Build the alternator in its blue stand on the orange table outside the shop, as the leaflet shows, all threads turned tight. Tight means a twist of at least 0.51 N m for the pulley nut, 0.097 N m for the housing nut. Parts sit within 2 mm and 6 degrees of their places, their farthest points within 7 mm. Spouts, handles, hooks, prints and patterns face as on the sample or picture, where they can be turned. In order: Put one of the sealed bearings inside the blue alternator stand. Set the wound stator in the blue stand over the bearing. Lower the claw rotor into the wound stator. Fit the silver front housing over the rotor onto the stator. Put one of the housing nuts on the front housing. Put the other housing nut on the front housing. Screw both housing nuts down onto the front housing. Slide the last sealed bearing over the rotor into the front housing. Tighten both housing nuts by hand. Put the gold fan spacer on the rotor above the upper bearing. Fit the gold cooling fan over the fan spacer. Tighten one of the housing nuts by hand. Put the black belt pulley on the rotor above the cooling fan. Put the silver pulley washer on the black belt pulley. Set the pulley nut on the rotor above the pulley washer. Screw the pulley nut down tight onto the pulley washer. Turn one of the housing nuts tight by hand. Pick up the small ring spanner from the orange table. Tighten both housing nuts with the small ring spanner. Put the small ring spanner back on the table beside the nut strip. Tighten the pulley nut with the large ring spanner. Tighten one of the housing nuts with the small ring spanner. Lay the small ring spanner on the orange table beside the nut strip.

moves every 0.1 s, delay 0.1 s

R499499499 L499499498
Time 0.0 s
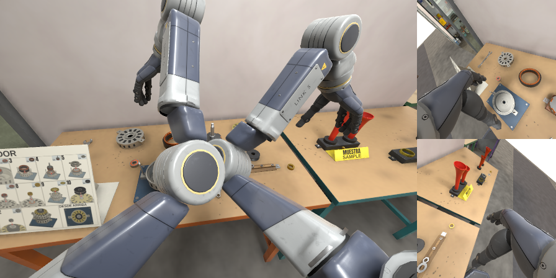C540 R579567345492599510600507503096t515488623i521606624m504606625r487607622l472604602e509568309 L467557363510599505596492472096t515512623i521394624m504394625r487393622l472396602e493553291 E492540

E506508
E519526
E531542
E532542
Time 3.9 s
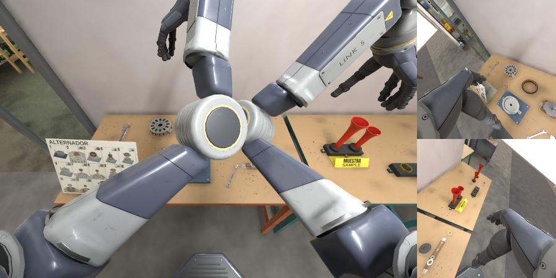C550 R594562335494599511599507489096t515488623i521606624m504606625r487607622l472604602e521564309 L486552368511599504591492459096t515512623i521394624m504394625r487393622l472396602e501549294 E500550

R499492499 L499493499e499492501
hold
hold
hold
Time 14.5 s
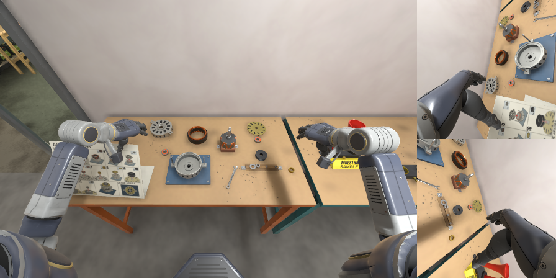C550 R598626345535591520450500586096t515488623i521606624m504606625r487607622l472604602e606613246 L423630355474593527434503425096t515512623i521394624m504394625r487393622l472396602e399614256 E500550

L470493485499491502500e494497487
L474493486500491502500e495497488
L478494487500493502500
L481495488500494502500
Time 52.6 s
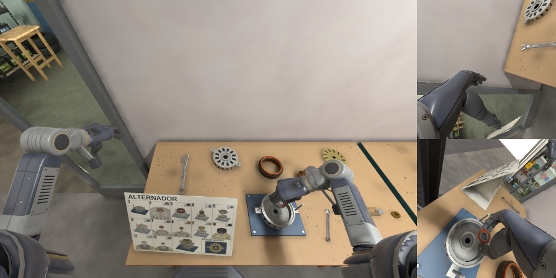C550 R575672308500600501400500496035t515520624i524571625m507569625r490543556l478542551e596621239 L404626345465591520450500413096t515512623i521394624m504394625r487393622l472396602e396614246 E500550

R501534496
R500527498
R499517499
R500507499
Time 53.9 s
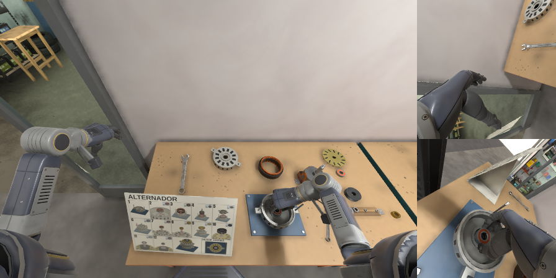C550 R575689307500600500400500496033t515521624i524570625m506569625r490543556l478542551e592624239 L404626345465591520450500413096t515512623i521394624m504394625r487393622l472396602e397614246 E500550

R500505501
R499505500
R499505499
R499505498
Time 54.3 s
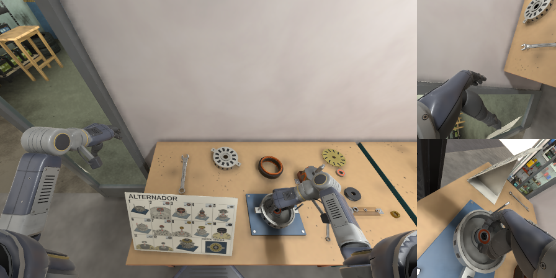C550 R575689308500600500400500496033t515521624i524570625m505568625r490543556l478542551e592624240 L404626346465591520450500413096t515512623i521394624m504394625r487393622l472396602e397614247 E500550

R500505497
R502505497
R503505498
R503505499
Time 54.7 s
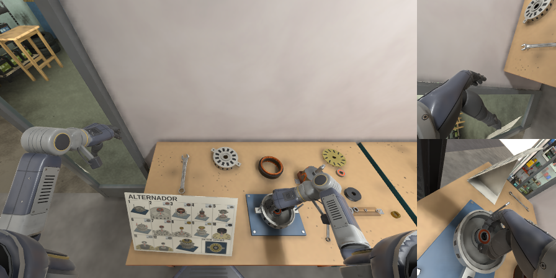C550 R575689307500600500400500496033t515521624i523570625m505568625r490543556l478542551e592625239 L404626345465591520450500413096t515512623i521394624m504394625r487393622l472396602e397614247 E500550

R503505500
R503505501
R502505502
R501505502
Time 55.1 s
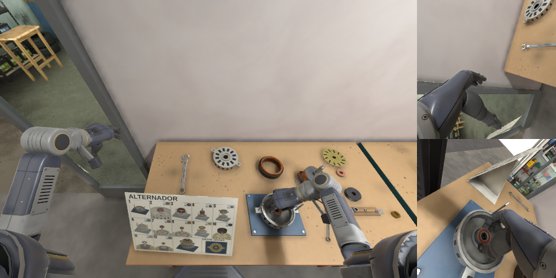C550 R575689308499600500400499496033t515521624i524570625m505568625r490543556l478542551e592624240 L404626345465591520450500413096t515512623i521394624m504394625r487393622l472396602e397614247 E500550

R500505501
R499505500
R499505499
R499505498
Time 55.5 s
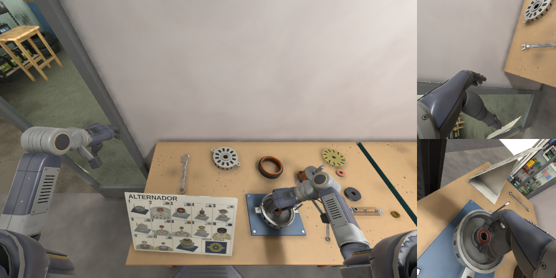C550 R575689308500600500400500496033t515521624i524570625m505568625r490543556l478542551e592624240 L404626346465591520450500413096t515512623i521394624m504394625r487393622l472396602e397614247 E500550

R500505498
R501505499
R502505499t503537486m501485494r500501500
hold
hold
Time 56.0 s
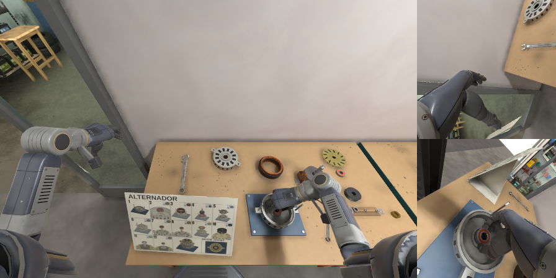C550 R575689307500600500400500496033t515521624i524570625m505568625r490543556l478542551e592625239 L404626345465591520450500413096t515512623i521394624m504394625r487393622l472396602e397614247 E500550

hold
R501500499500500500500
hold
hold
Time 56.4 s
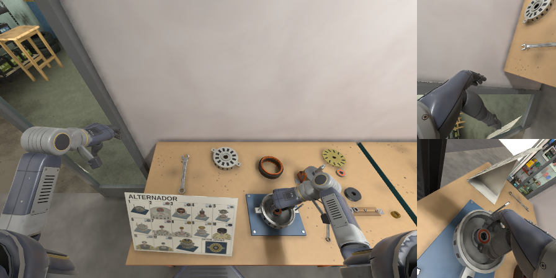C550 R575689307499600500400499496033t515521624i524570625m507569625r490543556l478542551e592624239 L404626345465591520450500413096t515512623i521394624m504394625r487393622l472396602e397614247 E500550

hold
R500499499
hold
hold
hold
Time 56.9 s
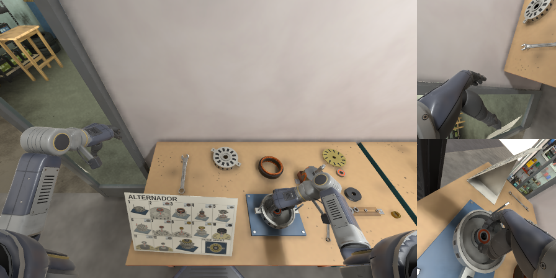C550 R575689307500600500400500496033t514521624i524570625m507569625r490543556l478542551e591625239 L404626345465591520450500413096t515512623i521394624m504394625r487393622l472396602e396614246 E500550

R501503499t502527492i499486496m499488496
R501505499t501508499i500496499m500496499
Rt500499500i500501500m500501500
R501505499t500498500i499503500m500503500
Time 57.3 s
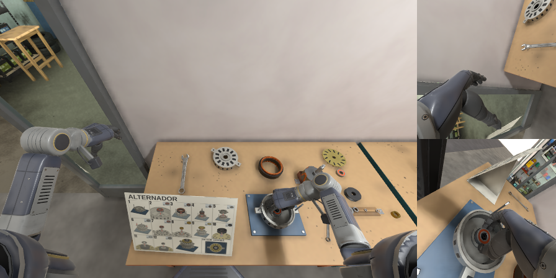C550 R575689307499600500400499496035t514520624i524570625m507569625r490543556l478542551e592625239 L404626345465591521450500413096t515512623i521394624m504394625r487393622l472396602e397614247 E500550

Rt500498499i499504500m500504500
R501504499500501499500t501497500i500506501m500505501
R501500499t501497500i500508501m500507501r500500503l500499501
R501496499501500498500t501499500i500509501m500507501r500498506l501498505
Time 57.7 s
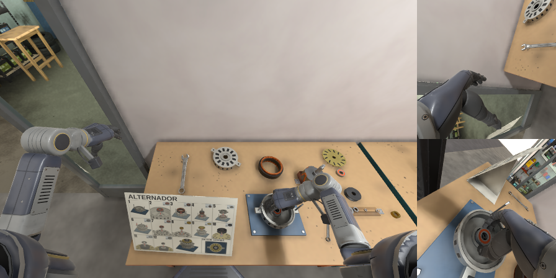C550 R575689307499600500400499497041t514516624i524573625m507573625r490543556l478542551e591625239 L404626345465591520450500413096t515512623i521394624m504394625r487393622l472396602e397614247 E500550

R501493499i500505500m500506500r500496505l500498504
R500491498500500498500t500501500i500499500m500501500r500498505l500499505
Ri500497500m500499500r500499504l500499504
R500498499m500498500r500501503l501499504
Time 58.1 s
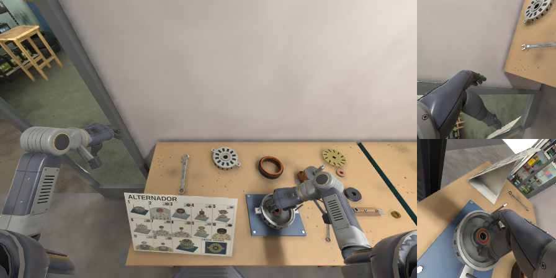C550 R575686307502600500400502497047t515516624i524579625m507578625r490540563l478539557e591625237 L404626345465591520450500413096t515512623i521394624m504394625r487393622l472396602e396614246 E500550

Rr500500502l501500502
hold
hold
hold
R500499499t500508500i500491500m500492500
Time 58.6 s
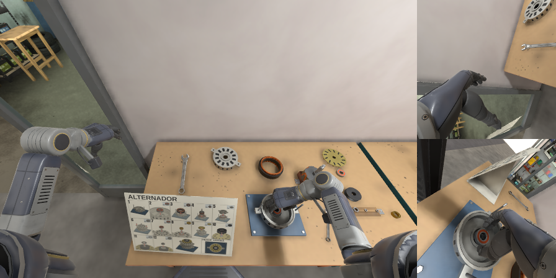C550 R575686307502600500400502497046t515516624i524577625m507577625r490540566l479539559e591625237 L404626345465591520450500413096t515512623i521394624m504394625r487393622l472396602e396614246 E500550

R500498499t500511500i500488500m500488500
R500498499t500511500i500492500
R500498499t500502501i500495500m499500500
R500498499500499501500t500502500m500503500
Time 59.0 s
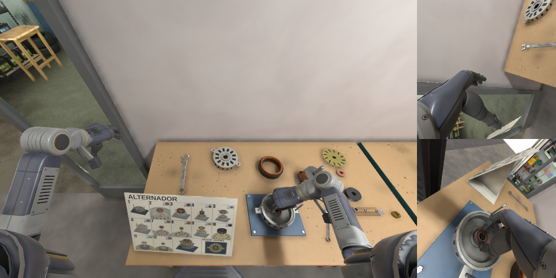C550 R575686307502600500400502497024t515527624i524566626m506566625r490540566l479539559e591625237 L404626345465591520450500413096t515512623i521394624m504394625r487393622l472396602e397614246 E500550

Rm500498500
Rt501513497i499494498m500490498r500500498l500500499
Rt500501500i500499500m500499500r499500500l500499500
Rt501511497i499495498m500497498r500500499l500500499
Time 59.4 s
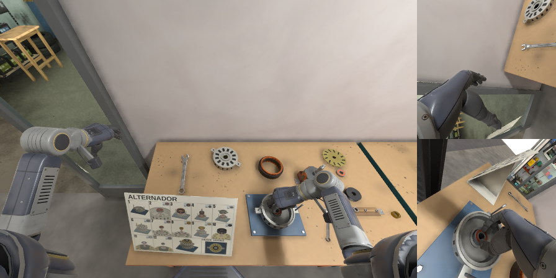C550 R575685307501600500400501496014t515533623i523561625m506563624r490540565l479539559e592624238 L404626345465591520450500413096t515512623i521394624m504394625r487393622l472396602e396614246 E500550

Rt500496502i500503501m500502501r500500501l500500501
Rm500500501
R501502499t499494502
R502505499t500497500
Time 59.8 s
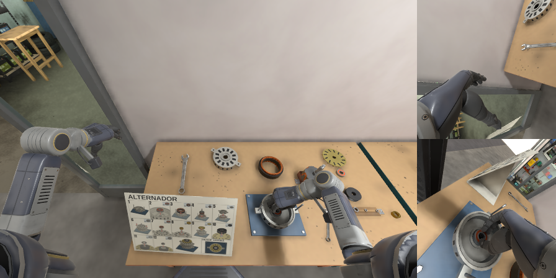C550 R575686307501600500400501496018t515531625i523564625m506564625r490540566l479539560e592624238 L404626345465591520450500413096t515512623i521394624m504394625r487393622l472396602e396614246 E500550

R502507499
R503508499t500498500
R504510499i501501500
R505512499
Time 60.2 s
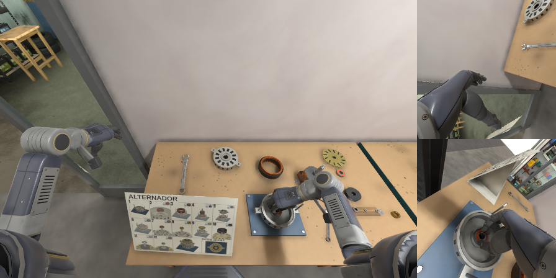C550 R576687307500600500400500496019t515529624i523564625m506564625r490540566l479539560e592624239 L404626345465591520450500413096t515512623i521394624m504394625r487393622l472396602e397614247 E500550

R505513499
R506515499m500501501
R506516499m500502501
R506517499
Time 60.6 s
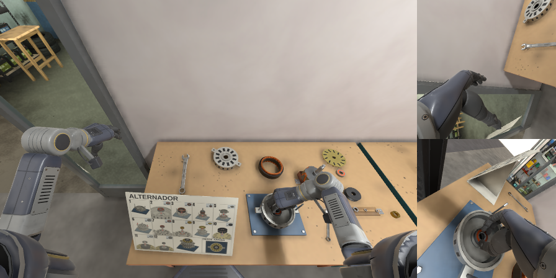C550 R577688308499600500400499496019t515529624i524563624m506563624r490540566l479539560e593624240 L405626346465591521450500413096t515512623i521394624m504394625r487393622l472396602e398614247 E500550

R506518499500500497500t500501500i500504502
Rt500507499i500501501m500499501r500500499l500500499
R506519499t501512497i499498500m500496499r500500497l501500497
Rt502516495i499496499m500495498
Rt502515496i499496500m500496499r500500497l501501497
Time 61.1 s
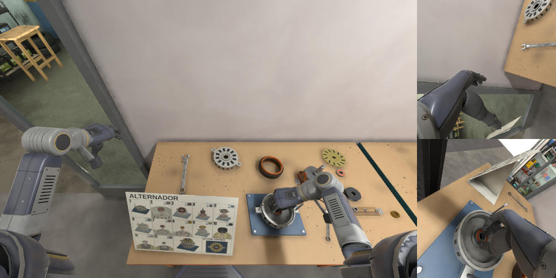C550 R577688308499600500400499496018t515530624i523564624m506561624r490540564l479539558e593624240 L405626346465591521450500413096t515512623i521394624m504394625r487393622l472396602e398614248 E500550

Rt502515496r500500497l501500497
Rt502517495i500494500m500497499r500500497l500500498
Rt502516495m500499499r500500497l500500498
Rt502514496i500495500m500501500r500501497l500500498
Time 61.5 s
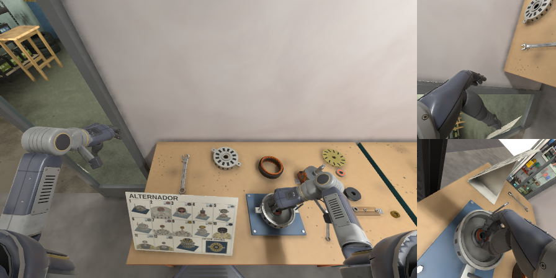C550 R577688308499600500400499496015t514531624i523565623m506557622r490540560l479539555e593624240 L405626346465591521450500413096t515512623i521394624m504394625r487393622l472396602e398614248 E500550

Rt502512497i500496501m500502501l500501498
Rt502510497i500497501m500502501r500501498l500501498
hold
R504519499t501509498m500501501r499501499l500501499
hold
Rt501510497r499501499l500501499
Rr500501499
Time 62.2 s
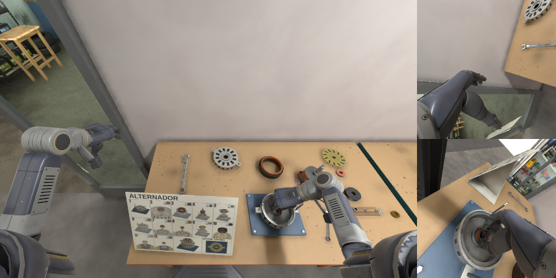C550 R577688308499600500400499496015t515531624i524564623m506559623r490542556l478542551e593624240 L405626346465591521450500413096t515512623i521394624m504394625r487393622l472396602e398614248 E500550

Rt501509498r500502499
hold
Rt501510497
hold
hold
R505520499
Rt502511497
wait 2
R501500500500500498500
R500497500500500497500
R497488504i499497500
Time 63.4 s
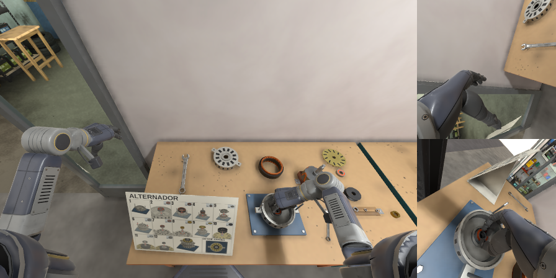C550 R577687308500600500400500496012t515534623i524564624m506559624r490543556l478542551e593624240 L405626346465591520450500413096t515512623i521394624m504394625r487393622l472396602e397614247 E500550

R497475507t499490503i500502501m500505501r500497507l501498506
R497471507
R498483504m500504501
Rr500500502
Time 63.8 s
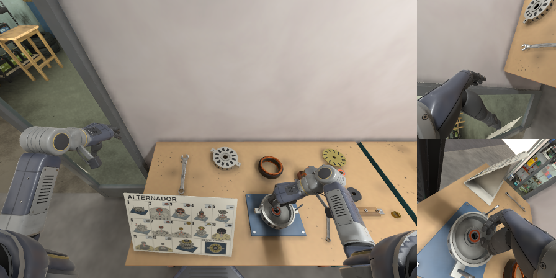C550 R575679310502600500400502496015t515533624i523563625m506563625r490541561l479540555e593624239 L404625345465591520450500413096t515512623i521394624m504394625r487393622l472396602e396613246 E500550

Rr500500502l500500502
R501500499r500500502 L501499499
R502498494500500501500r500500502l500500502
R503496488500500503500r500500502
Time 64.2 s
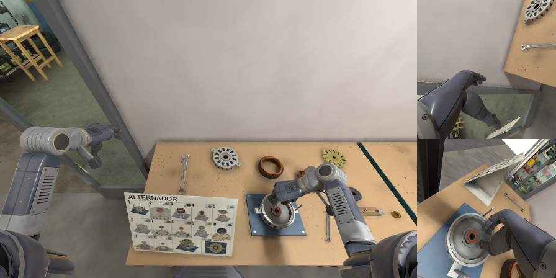C550 R575678310502600500400502496019t515530624i523564625m506564625r490540564l479540558e593623240 L404626345465591520450500413096t515512623i521394624m504394625r487393622l472396602e396613246 E500550

R502496489
R501498494
hold
hold
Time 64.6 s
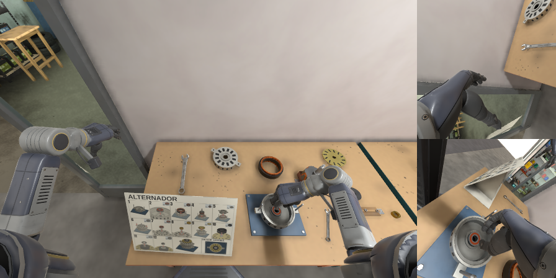C550 R576676307499600500400499496019t515530624i523564625m506564625r490540566l478540559e592624237 L404625345465591520450500413096t515512623i521394624m504394625r487393622l472396602e396613246 E500550

hold
hold
L500500499
R501501498
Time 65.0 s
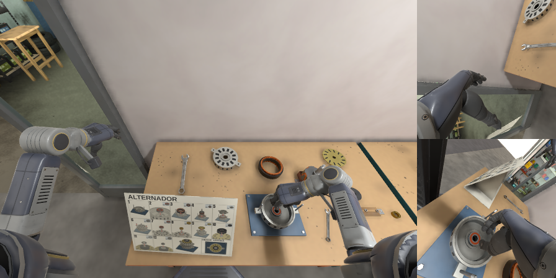C550 R576677307499600500400499496019t515530624i523564625m506564625r490540566l478540559e592624237 L404625345465591520450500413096t515512623i521394624m504394625r487393622l472396602e396613246 E500550

hold
hold
hold
R500491499
R500481499
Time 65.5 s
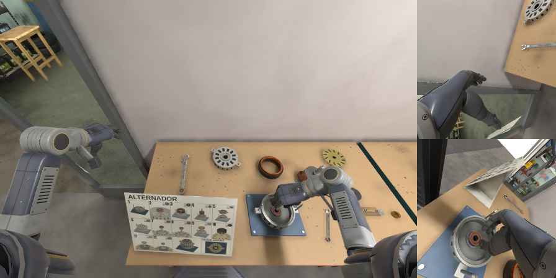C550 R576677307499600500400499496019t515530624i523564625m506564625r490540566l478540559e592624237 L404626345465591520450500413096t515512623i521394624m504394625r487393622l472396602e396613246 E500550

R500473499
R499470499
R500475499
R500483499
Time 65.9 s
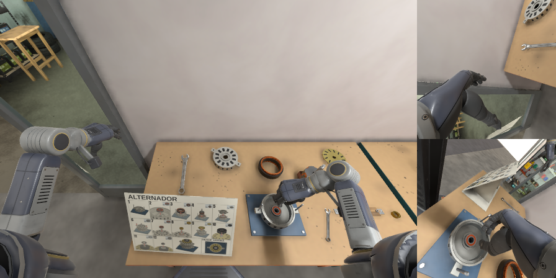C550 R576666307499600500400499496019t515530624i523564625m506564625r490540566l478540559e594623237 L404626345465591520450500413096t515512623i521394624m504394625r487393622l472396602e396614246 E500550

R500491499
hold
hold
hold
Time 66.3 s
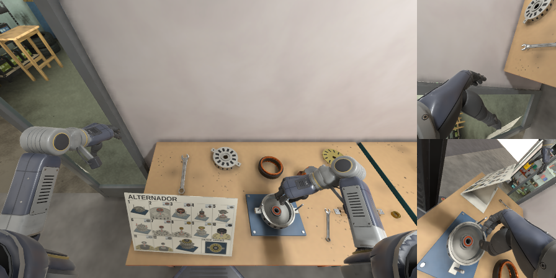C550 R576662307499600500400499496019t515530624i523564625m506564625r490540566l478540559e595622237 L404626345465591520450500413096t515512623i521394624m504394625r487393622l472396602e396613246 E500550

B499498500
B498490500
B496480500
B494469500
B492460500
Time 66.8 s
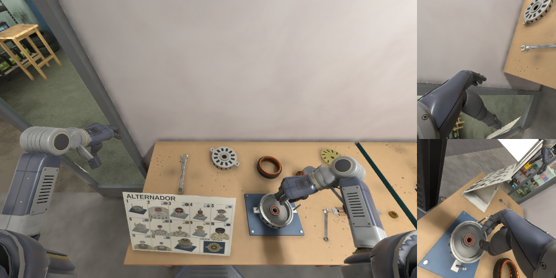C550 R577661307500600500400500496019t515530624i523564625m506564625r490540566l478540559e598622237 L405626345465592520450500413096t515512623i521394624m504394625r487393622l472396602e399613246 E500550

B490451500
B489445501
B488441501
B487438500
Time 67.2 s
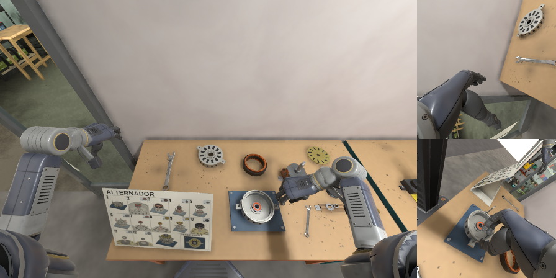C550 R577662307499600500400499496019t515530624i523564625m506564625r490540566l478540559e596622237 L405626345465591520450500413096t515512623i521394624m504394625r487393622l472396602e397614246 E500550

B487437500
B488438501
B488440501
B489444500
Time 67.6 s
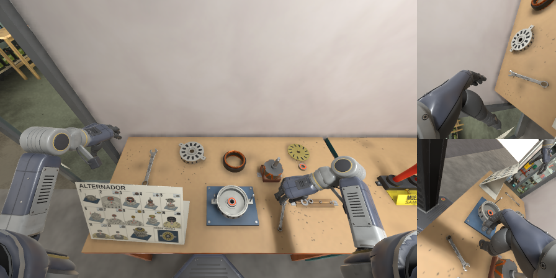C550 R576662307499600500400499496019t515530624i523564625m506564625r490540566l478540559e595622238 L404626345465591520450500413096t515512623i521394624m504394625r487393622l472396602e396614246 E500550

B490450500
B491458500
B493467500
B495477500
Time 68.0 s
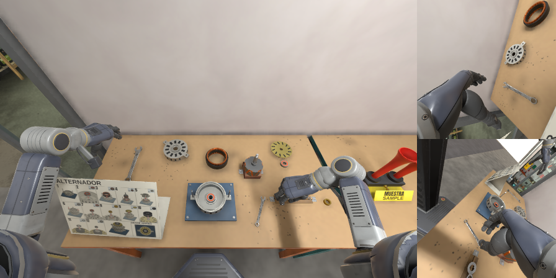C550 R575662307499600500400499496019t515530624i523564625m506564625r490540566l478540559e594622238 L404625345464591520450500413096t515512623i521394624m504394625r487393622l472396602e395614246 E500550

B498488500
hold
hold
hold
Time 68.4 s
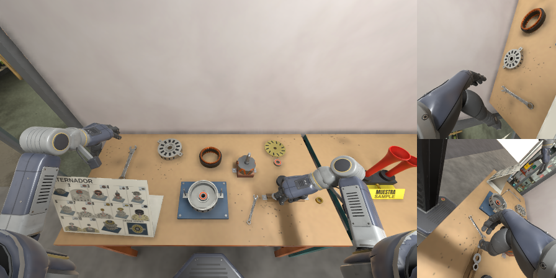C550 R575662307499600500400499496019t515530624i523564625m506564625r490540566l478540559e594622238 L403625345464591520450500413096t515512623i521394624m504394625r487393622l472396602e395614247 E500550

hold
hold
hold
R501500499t500494501i501509501m500503501r500500501
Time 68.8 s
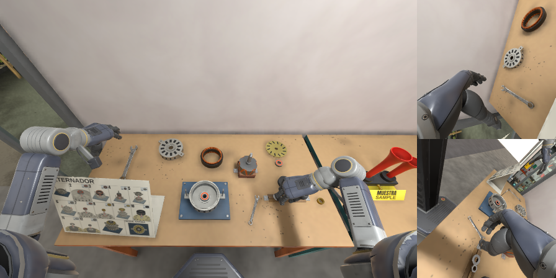C550 R576662307499600500400499496019t515530624i523564625m506564625r490540566l478540559e596622237 L404626345465591520450500413096t515512623i521394624m504394625r487393622l472396602e397614246 E500550

Rt499474502i500525500m500520501r500500512l501499504
Rt500451494i499549491m499543496r498521539l500503526
Rt499448485i498552483m498554486r494561545l495535545
Rt498463483i497534485m498543483r496586521l490576526
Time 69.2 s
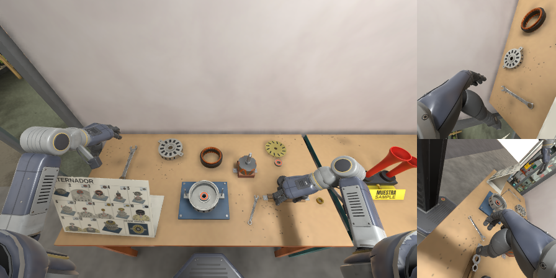C550 R576662307499600500400499496072t514503626i524592625m506587626r489542585l480538569e595622238 L404626345465591520450500413096t515512623i521394624m504394625r487393622l472396602e396614246 E500550

Rt498481487i498517489m499523487r500566498l492576498
Rt502493494i499507495l496544482
Rt502497496r502509494l501513489
R499499499l500507492
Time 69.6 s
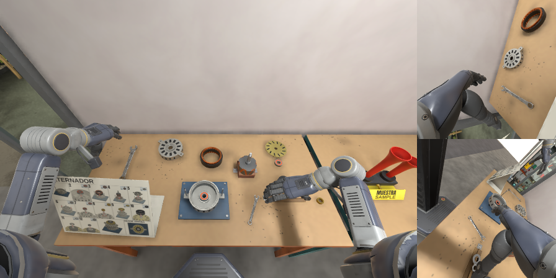C550 R576662307499600500400499496096t513465608i521629608m504630609r487628607l469618591e595622238 L404626345465591520450500413096t515512623i521394624m504394625r487393622l472396602e396614246 E500550

R495492503501501500500
R489486510503503499500r500501500
R478492521505506499500
R468503532507509498500
